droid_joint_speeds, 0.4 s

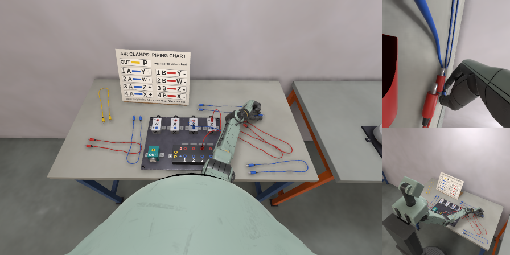R joints 22 29 53 -57 -30 -6, 731 -400 13, 1 -87 -50, 100 0 3, 10, tips 18 36 149, 21 76 150, 8 53 90, -13 48 80. Torso joints 702. Base. Head 0 56. Camera 100 1 811, 56 0 -83, 0 -100 0

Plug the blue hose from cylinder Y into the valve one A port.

[0.00, 0.00, 0.01, 0.01, 0.00, -0.01, 0.99, -0.001, 0.017, 0.000, 0.001, -0.018, 0.001, 0.000, 0.000, 0.000, 0.000, 0.000, 0.000, 0.000, 0.000, 0.000, 0.000, 0.00, 0.00]
